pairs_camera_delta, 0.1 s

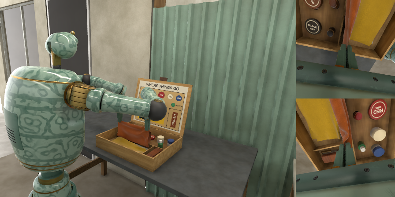R -5 180 1173, -3 97 23, 58 -17 79, 3. L -189 145 1296, -4 97 24, -58 17 -79, 3. Base. Camera 599, 4 -97 -23

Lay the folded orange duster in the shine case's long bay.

R: position x=-4 y=+18 z=-1 rotation rx=+0.6 ry=+0.1 rz=-0.4 grip=-3 | L: position x=-5 y=+18 z=-2 rotation rx=+0.6 ry=+0.1 rz=-0.4 grip=-3
